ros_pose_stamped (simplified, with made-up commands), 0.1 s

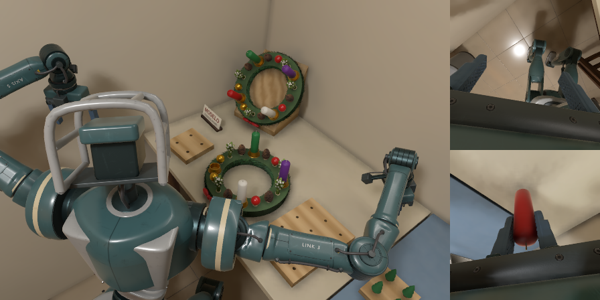R 323 -697 896, 3 -23 -97, 98 19 -1, 29. L 302 286 1084, 0 0 -100, 0 -100 0, 110. Base. Camera -393 -283 1716, 72 12 -68, 18 -98 2
right_pose: {position: {x: 0.3228, y: -0.6965, z: 0.8960}, orientation: {x: 0.630, y: 0.768, z: -0.080, w: 0.087}}
right_gripper: {position: 0.0295}
left_pose: {position: {x: 0.3021, y: 0.2859, z: 1.0836}, orientation: {x: -1.000, y: 0.000, z: 0.000, w: 0.000}}
left_gripper: {position: 0.1100}
base: {forward: 0.0000, left: 0.0000, turn_left: 0.000}

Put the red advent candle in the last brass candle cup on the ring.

right_pose: {position: {x: 0.3173, y: -0.6563, z: 0.9152}, orientation: {x: 0.602, y: 0.790, z: -0.077, w: 0.090}}
right_gripper: {position: 0.0267}
left_pose: {position: {x: 0.3020, y: 0.2861, z: 1.0838}, orientation: {x: -1.000, y: 0.000, z: 0.000, w: 0.000}}
base: {forward: -0.0001, left: 0.0001, turn_left: 0.000}
